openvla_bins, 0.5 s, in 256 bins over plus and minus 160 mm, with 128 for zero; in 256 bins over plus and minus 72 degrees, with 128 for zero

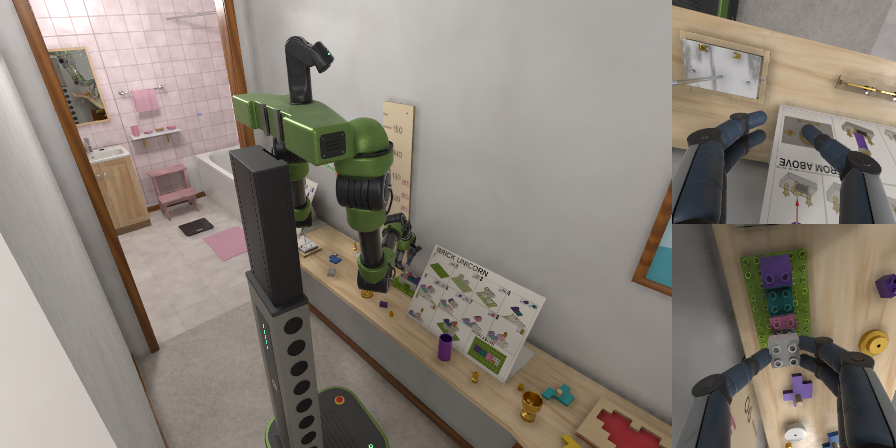R 295 177 1624, 2 90 44, -80 27 -54, 25, tips 0 -20 144, 12 22 147, -12 22 147. L -228 -74 2001, 5 88 47, -70 -31 65, 37, tips 0 28 146, 12 -27 147, -12 -27 146. Base. Camera 1893, -5 -88 -47

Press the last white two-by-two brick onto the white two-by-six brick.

127 132 127 129 125 126 21 128 128 128 128 128 128 128 127 127 128 128 128 128 128 128 76 128 128 128 128 128 128 128 128 128 128 128 128
